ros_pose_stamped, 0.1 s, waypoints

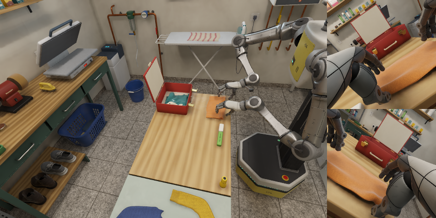R 485 -25 47, 38 12 -92, 91 11 39, 70, tips 11 6 133, 25 92 135, 6 92 135, -11 92 131. L 483 147 47, 39 -10 -91, -91 6 -40, 54, tips 13 -16 134, 25 -86 136, 7 -85 135, -12 -87 131. Base. Camera 518 1099 934, 29 -68 -67, -95 -31 -10
right_pose: {position: {x: 0.4851, y: -0.0249, z: 0.0474}, orientation: {x: 0.646, y: 0.736, z: 0.174, w: 0.107}}
right_gripper: {position: 0.0702}
right_thumb: {thumb_x: 0.0113, thumb_y: 0.0056, thumb_z: 0.1334}
right_index: {index_x: 0.0249, index_y: 0.0921, index_z: 0.1352}
right_middle: {middle_x: 0.0064, middle_y: 0.0917, middle_z: 0.1352}
right_ring: {ring_x: -0.0114, ring_y: 0.0918, ring_z: 0.1312}
left_pose: {position: {x: 0.4834, y: 0.1474, z: 0.0473}, orientation: {x: -0.663, y: 0.719, z: -0.172, w: 0.114}}
left_gripper: {position: 0.0537}
left_thumb: {thumb_x: 0.0128, thumb_y: -0.0156, thumb_z: 0.1340}
left_index: {index_x: 0.0247, index_y: -0.0857, index_z: 0.1356}
left_middle: {middle_x: 0.0067, middle_y: -0.0854, middle_z: 0.1354}
left_ring: {ring_x: -0.0116, ring_y: -0.0866, ring_z: 0.1313}
base: {forward: 0.0000, left: 0.0000, turn_left: 0.000}

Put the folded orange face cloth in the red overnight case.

right_pose: {position: {x: 0.4879, y: -0.0193, z: 0.0698}, orientation: {x: 0.584, y: 0.795, z: 0.146, w: 0.078}}
right_gripper: {position: 0.0660}
right_thumb: {thumb_x: 0.0120, thumb_y: 0.0088, thumb_z: 0.1339}
right_index: {index_x: 0.0249, index_y: 0.0922, index_z: 0.1352}
right_middle: {middle_x: 0.0063, middle_y: 0.0911, middle_z: 0.1349}
right_ring: {ring_x: -0.0114, ring_y: 0.0919, ring_z: 0.1312}
left_pose: {position: {x: 0.4767, y: 0.1617, z: 0.0716}, orientation: {x: -0.675, y: 0.721, z: -0.134, w: 0.087}}
left_gripper: {position: 0.0532}
left_thumb: {thumb_x: 0.0128, thumb_y: -0.0163, thumb_z: 0.1340}
left_middle: {middle_x: 0.0067, middle_y: -0.0860, middle_z: 0.1353}
left_ring: {ring_x: -0.0115, ring_y: -0.0867, ring_z: 0.1313}
base: {forward: -0.0005, left: 0.0000, turn_left: 0.000}
